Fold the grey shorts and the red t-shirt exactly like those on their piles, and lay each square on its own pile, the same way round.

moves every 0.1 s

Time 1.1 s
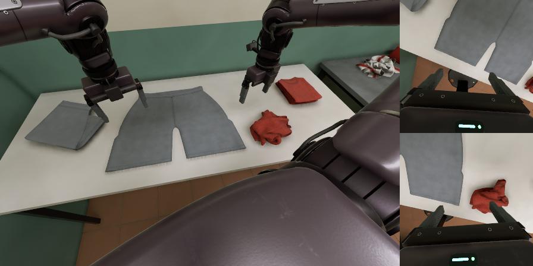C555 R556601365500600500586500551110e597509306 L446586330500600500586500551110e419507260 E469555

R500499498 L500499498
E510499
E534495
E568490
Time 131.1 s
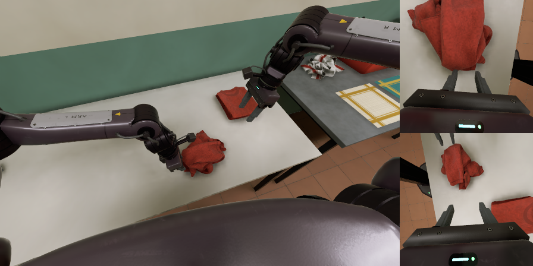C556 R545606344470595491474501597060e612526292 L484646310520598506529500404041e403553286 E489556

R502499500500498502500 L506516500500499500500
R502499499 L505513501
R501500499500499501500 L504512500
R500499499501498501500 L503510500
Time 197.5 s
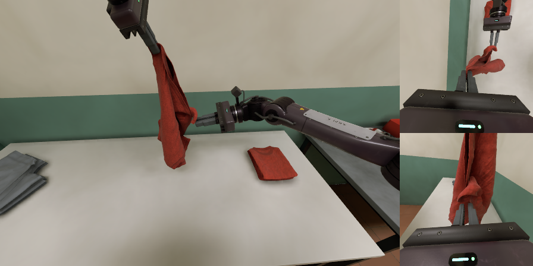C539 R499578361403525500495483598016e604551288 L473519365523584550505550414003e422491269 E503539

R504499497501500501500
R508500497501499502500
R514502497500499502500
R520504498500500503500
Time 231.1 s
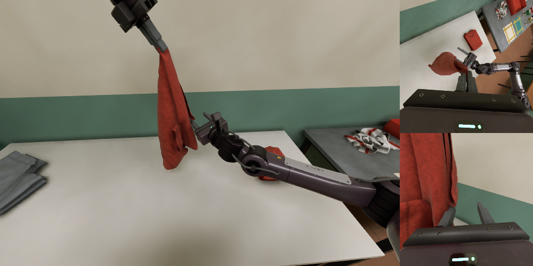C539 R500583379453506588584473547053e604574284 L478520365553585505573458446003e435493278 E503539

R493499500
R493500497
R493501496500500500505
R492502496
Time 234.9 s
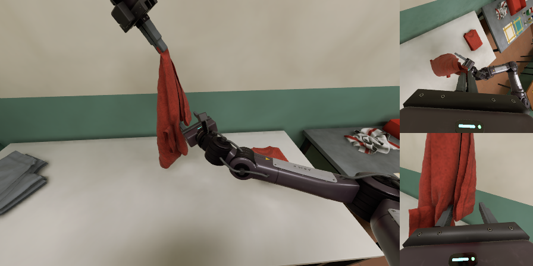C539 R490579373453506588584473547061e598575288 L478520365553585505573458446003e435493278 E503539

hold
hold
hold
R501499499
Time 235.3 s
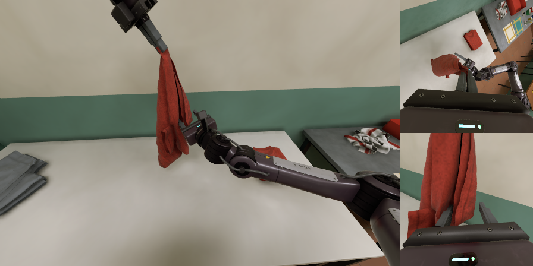C539 R490578373453506588584473547061e598575288 L478520365553585505573458446003e435493278 E503539

hold
hold
hold
hold
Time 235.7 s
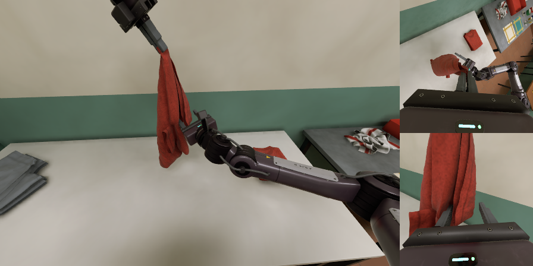C539 R490578373453506588584473547061e598575288 L478520365553585505573458446003e435493278 E503539

hold
hold
hold
hold
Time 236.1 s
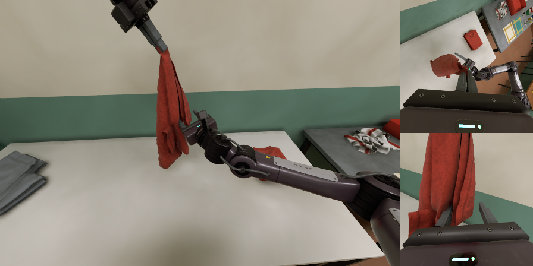C539 R490578373453506588584473547061e598575288 L478520365553585505573458446003e435493278 E503539

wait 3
R500499498500500500492
R501499497500500500480
R502498496
R502498496500501500468
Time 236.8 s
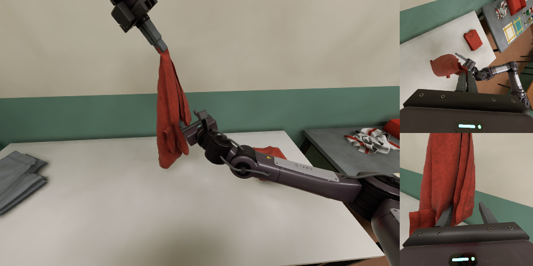C539 R490578372453506588584473547061e599575287 L478520365553585505573458446003e435493278 E503539

R502498497
R502498497500500500472
R502498497
R502499497
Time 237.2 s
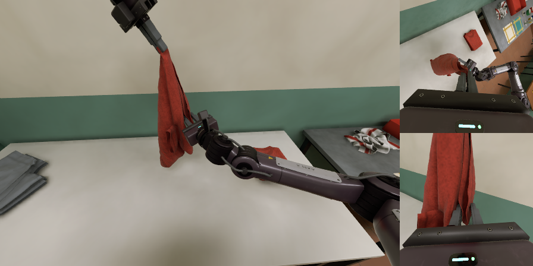C539 R491577372454506588585473546020e599575287 L478520365553585505573458446003e435493278 E503539

R501499497
hold
hold
hold
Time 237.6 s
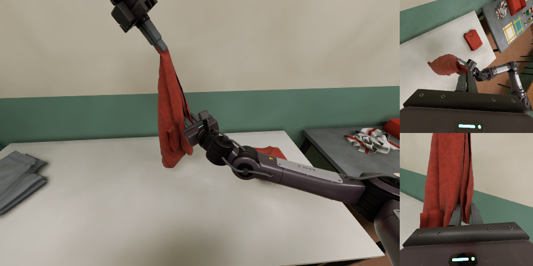C539 R491577371454506588585474546020e600575287 L478520365553585505573458446003e435493278 E503539

hold
hold
hold
hold
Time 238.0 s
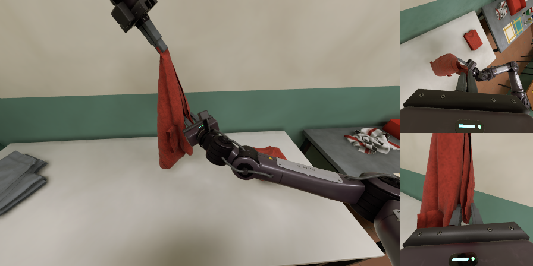C539 R491577371454506588585474546020e600575287 L478520365553585505573458446003e435493278 E503539

hold
hold
hold
hold
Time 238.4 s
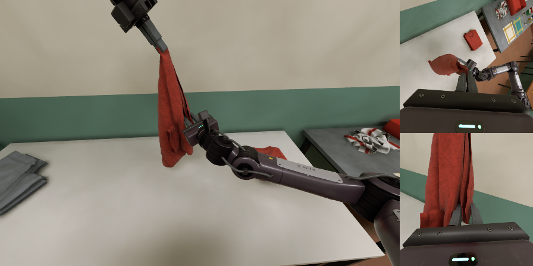C539 R491577371454506588585474546020e600575287 L478520365553585505573458446003e435493278 E503539

hold
hold
hold
hold
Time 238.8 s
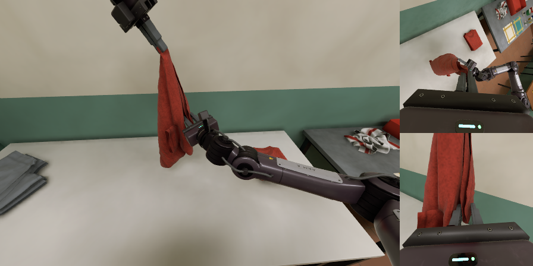C539 R491577371454506588585474546020e600575287 L478520365553585505573458446003e435493278 E503539

hold
hold
hold
hold
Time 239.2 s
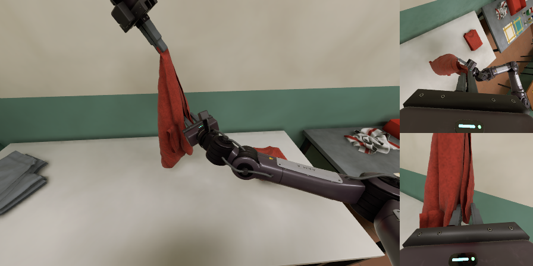C539 R491577371454506588585474546020e600575287 L478520365553585505573458446003e435493278 E503539

hold
hold
hold
hold
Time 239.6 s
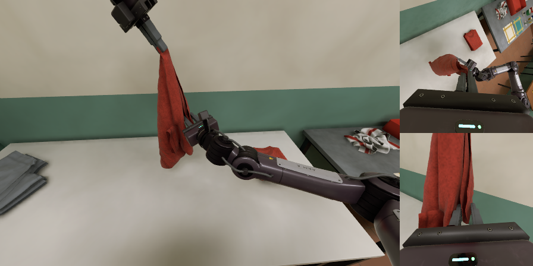C539 R491577371454506588585474546020e600575287 L478520365553585505573458446003e435493278 E503539

hold
hold
hold
hold
hold
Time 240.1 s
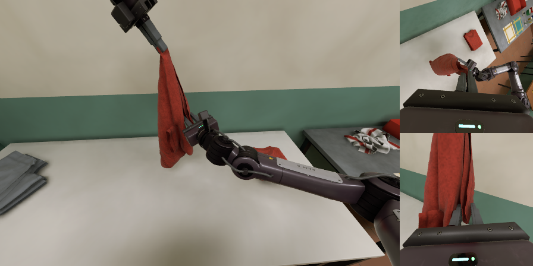C539 R491577371454506588585473546020e600575287 L478520365553585505573458446003e435493278 E503539

hold
hold
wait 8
R500499499500500499492
hold
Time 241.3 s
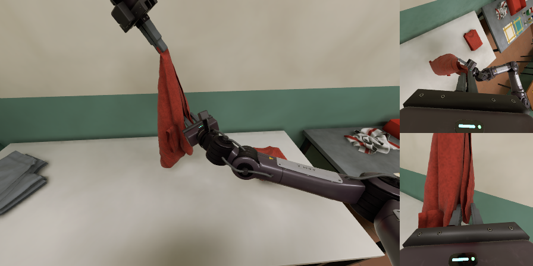C539 R491577371454506588585473546020e599575287 L478520365553585505573458446003e435493278 E503539

R501499499500500500500
hold
hold
hold
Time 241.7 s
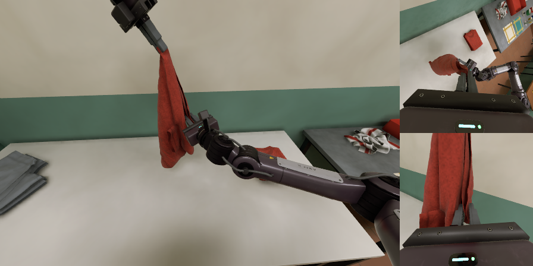C539 R491577371454506588584473546012e600575287 L478520365553585505573458446003e435493278 E503539

R500499498500500500494
R500499498500500500494
hold
R500500499
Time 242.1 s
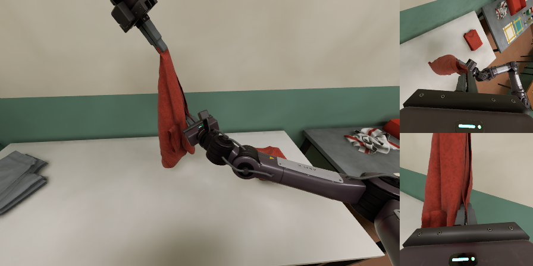C539 R491577371454507588584473546003e600575287 L478520365553585505573458446003e435493278 E503539

hold
hold
hold
hold
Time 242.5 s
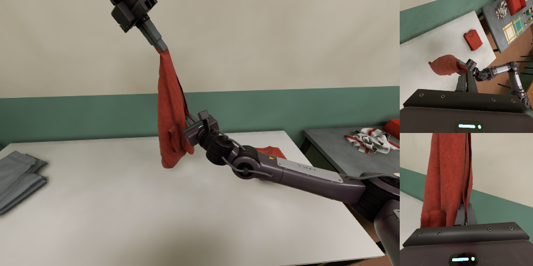C539 R491577371454507588584473546003e600575287 L478520365553585505573458446003e435493278 E503539

hold
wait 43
R504497498499499498500 L499500497501501501500
R508495498498498496500 L498501495503500501500
R510492498498498494500e510489497 L498502494504500501500
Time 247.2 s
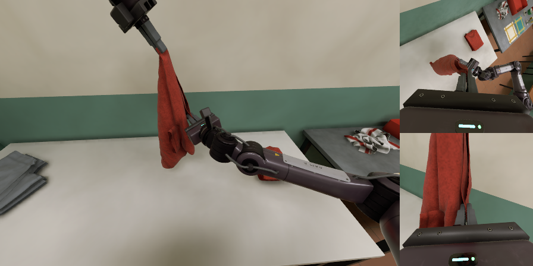C539 R493576371452510587582471548003e601573286 L477520364552585507573460445003e433492277 E503539

R511493497498497493500e510487497 L498502494505500501500
R511491497497497492500 L497503494505500502500
R513492498496497491500 L496503495505500502500
R514490497497496491500 L497504495506500502500
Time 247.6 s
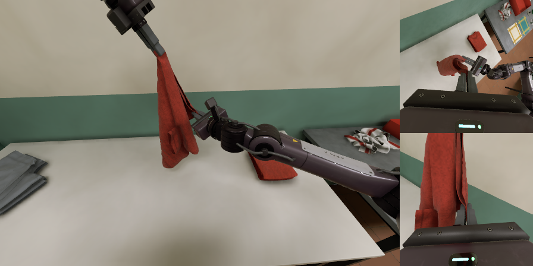C539 R499572371450520584576463554003e606567284 L476522363550585514574466442003e429491273 E503539

R514490497496496490500 L496504494506500502500
R514489497496496490500 L495504494506500502500
R514488497496496489500 L494504495507500502500
R514488497496496488500 L494505497508501504500e490502497
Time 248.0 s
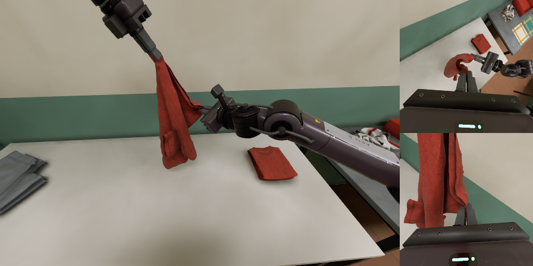C539 R505568370449533580566455560003e609560283 L474524361547585523575475439003e422491268 E503539

R514487497495496488500 L494504498509504506500e494502499
R515487497495496488500 L493505498509506508500e497501499
R514487497495495488500 L493505498510508509500e497500498
R512486497495495488500 L493506498511509510500e496501498
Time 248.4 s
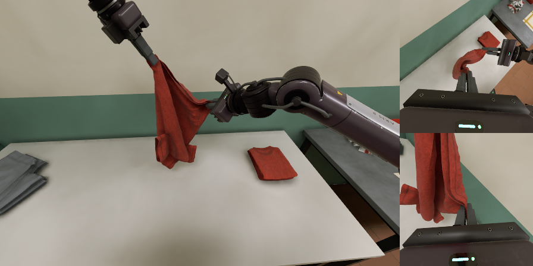C539 R511562369451547573552449568003e609552284 L471527361540587531570493429003e418491266 E503539

R511485496495495488500 L492505498511508510500e494502498
R510485496495495487500 L491505498511508510500e493502498
R509485496496496487500 L491506498510509510500e492503498
R509485496496496488500 L492506498510509510500e491505499
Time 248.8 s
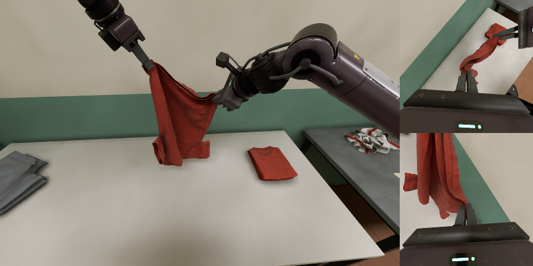C539 R515556368457561566537445575003e605542286 L467530361531586540560515421003e414492264 E503539

R509485497495495488500 L493506498510509510500e492505501
R508484497495495488500e484470503 L494505498507509510500e497504503
R508484496496496488500e485466499 L495505498504510511500e502502506
R508485496496496488500e484467497 L495505499504511511500e504501508
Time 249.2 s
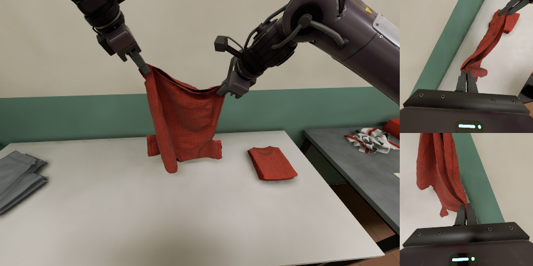C539 R519549367464573559522445581003e599529287 L465532361524586544544531416003e412493264 E503539

R507485497496496489500e482468497 L496505500503511511500e504502508
R506485497496496490500e481470496 L496505499503511510500e504502508
R506485497496496490500e480472495 L496504499503510510500e503502507
R505486496497497490500e479473494 L496504499503509509500
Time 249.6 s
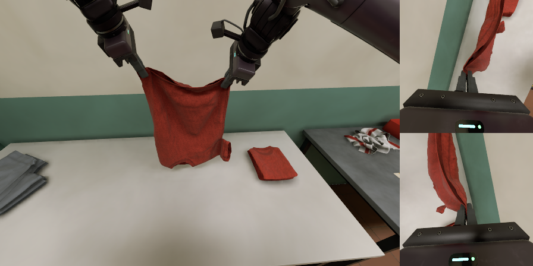C539 R521544366472580552510448585003e592516284 L463534361518587545527540412003e412494266 E503539

R504487496497497491500e478476494 L497503500503508508500
R504488497497497492500e478481496 L498503499502508508500
R503489498497497493500e478484497 L498503499502507507500
R503491498498498494500e479485497 L498503500502506506500
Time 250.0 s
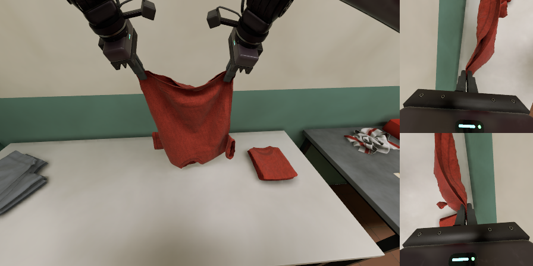C539 R523538366480586547498452588003e583506282 L461536362513588546510545411003e414493266 E503539

R502492498498498495500e482487496 L498502499502506505500e502502505
R501495497499499497500
R501498498 L501500498500501501500
L501500499500500501500
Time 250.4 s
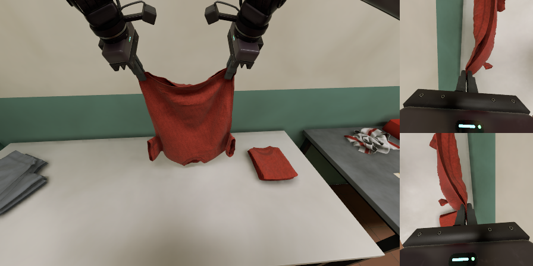C539 R523537365483587546496453588003e579502280 L461537362512588547504546412003e414494266 E503539

hold
hold
hold
L501499498
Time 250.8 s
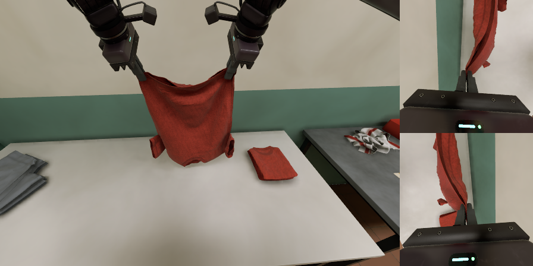C539 R523537365483587546496453588003e579503280 L461537362511588547504546412003e414494266 E503539

L502498498
hold
hold
hold
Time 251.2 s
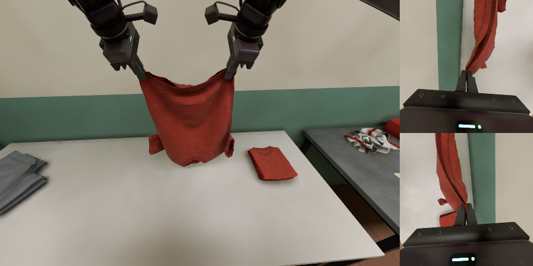C539 R523537365483587546496453588003e579503280 L461537362511588547504546412003e414493266 E503539

hold
hold
hold
hold
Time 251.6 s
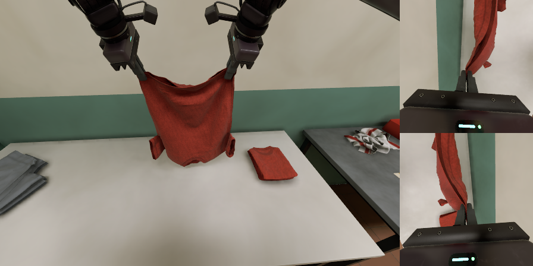C539 R523537365483587546496453588003e579503280 L461537362511588547504546412003e414493266 E503539

hold
hold
hold
hold
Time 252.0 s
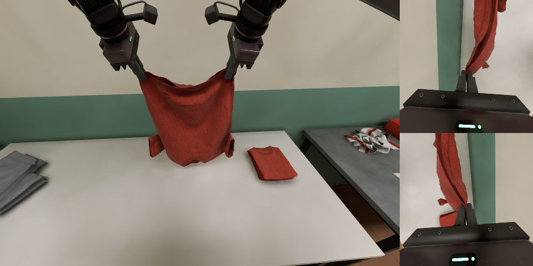C539 R523537365483587546496453588003e579503280 L461537362511588547504546412003e414493266 E503539

hold
hold
hold
hold
hold
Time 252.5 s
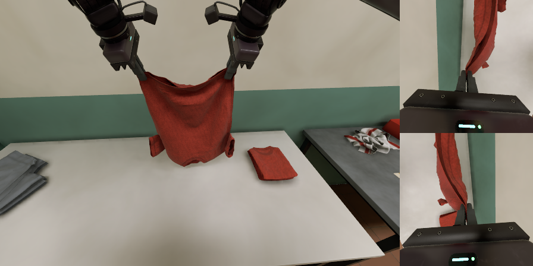C539 R523537365483587546496453588003e579503280 L461537362511588547504546412003e414493266 E503539

hold
hold
hold
hold
hold
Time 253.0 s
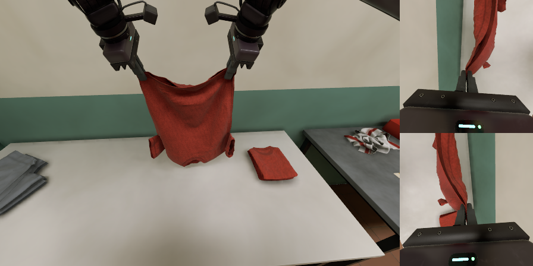C539 R523537365483587546496453588003e579503280 L461537362511588547504546412003e414493266 E503539

hold
hold
hold
hold
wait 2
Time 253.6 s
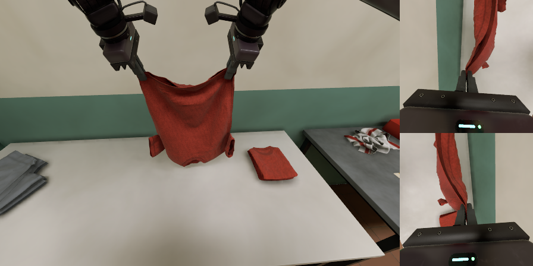C539 R523537365483587546496453588003e579503280 L461537362511588547504546412003e414493266 E503539

B502501505
B504503515
B507505526
B510507536
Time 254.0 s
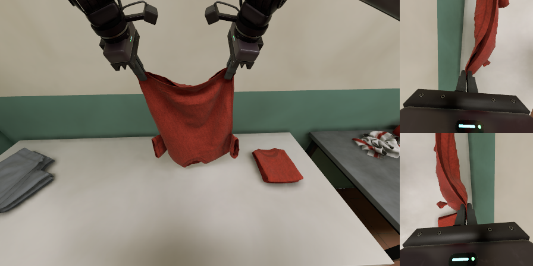C539 R523537365483587546496453588003e577503282 L461537362511588547504547412003e412493266 E503539

B514509545
B516511553
B517513560
B519514567
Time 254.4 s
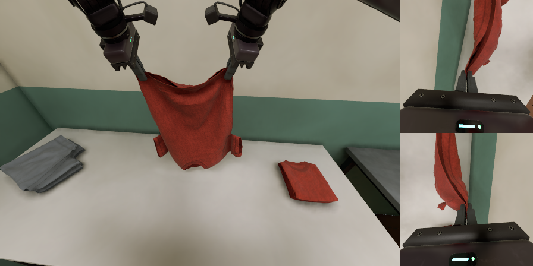C539 R523537365483587545496453588003e578503280 L461537362511588546504546411003e414493266 E503539

B520515572
B521516576
B522516577
B522516578
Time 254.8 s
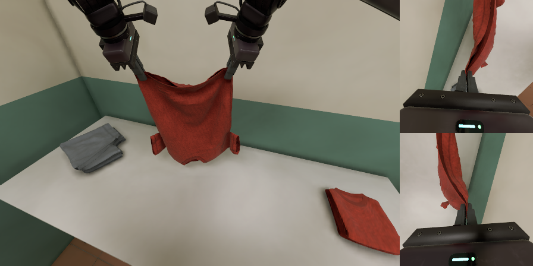C539 R523537365483587546496453588003e579503280 L461537362511588547504547412003e414493266 E503539

R500499498 B522516577
B521516576
B520515572
B519514567
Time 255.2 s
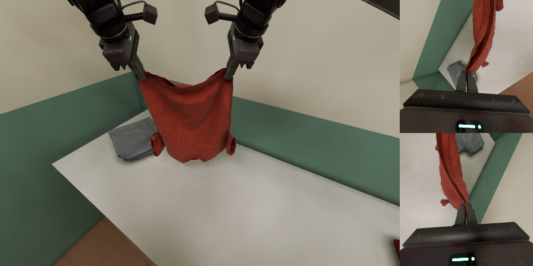C539 R523537365483588545496453588003e579502279 L461537362512588547504546412003e414493266 E503539

B517513561
B515511554
B513509546
B511507536
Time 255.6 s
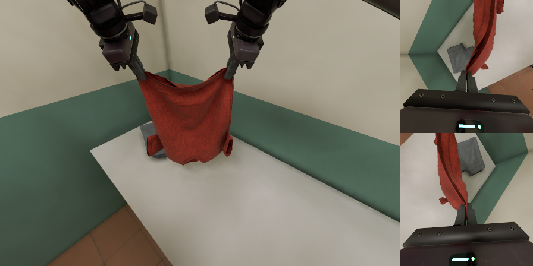C539 R523537365483587546496453588003e579502280 L461537362512588547504546412003e414493266 E503539

B507505526
B504503516
hold
hold
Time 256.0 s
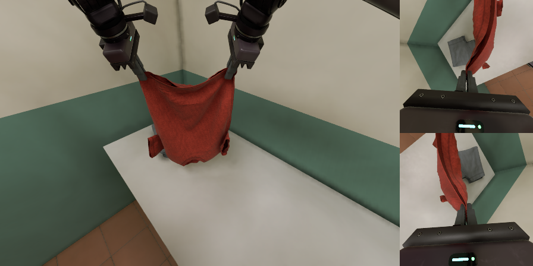C539 R524537365483587546496453588003e580502280 L461537361512588547504547412003e414493266 E503539

hold
hold
hold
hold
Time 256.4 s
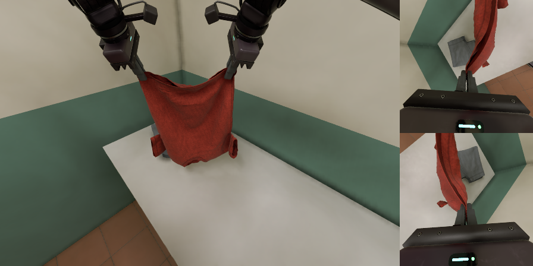C539 R523537365483587546496453588003e579503280 L461537362511588547504547412003e414493267 E503539

hold
hold
hold
L501499498
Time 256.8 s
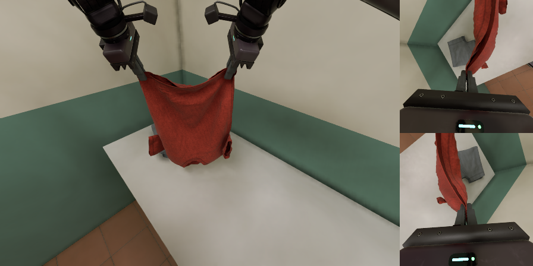C539 R523537365483587546496453588003e579502280 L461537362511588547504547412003e414493266 E503539

hold
hold
R505501501 L504500501
R512502505501500499500e502498497 L510501504501499501500
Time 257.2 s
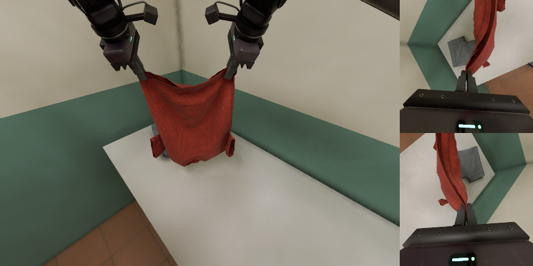C539 R524537366483587546496453588003e579503280 L462537362512588547504547412003e415493267 E503539

R518503508502500499500e503495494 L516503506502498502500
R522503510502500499500e504496494 L520503507502498502500
R525504511502500499500e505498496 L523504509502498501500
R527504513502500498500e506501499 L524504511502497501500
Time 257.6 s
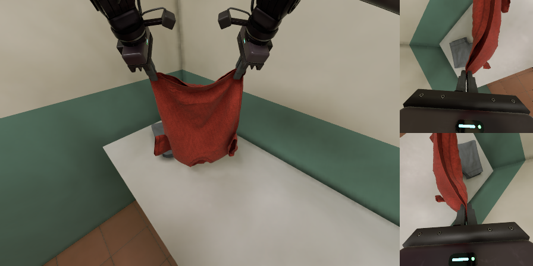C539 R533539370485587548495451587003e582501277 L469539366508587549505549413003e421493271 E503539

R529505514502500498500e506505502 L524505511502497502500
R530506516503500498500e506506503 L525505512502498502500
R531506516503500498500 L526506512502497502500
R531505516503500498500 L527505512503497502500
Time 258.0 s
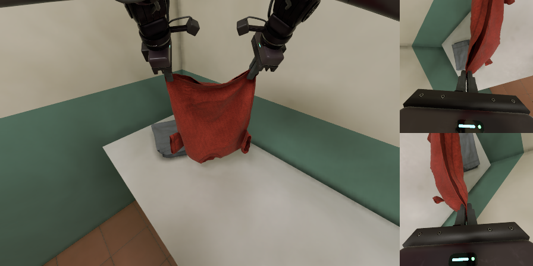C539 R546541378487585551493448585003e585502277 L480541372503586551507551414003e432492276 E503539

R531505515503500498500 L527505512503497502500
R530505515503500498500 L526505512503497502500
R528506514502500498500 L525505512503498502500
R527505514502500498500 L523505511502498502500
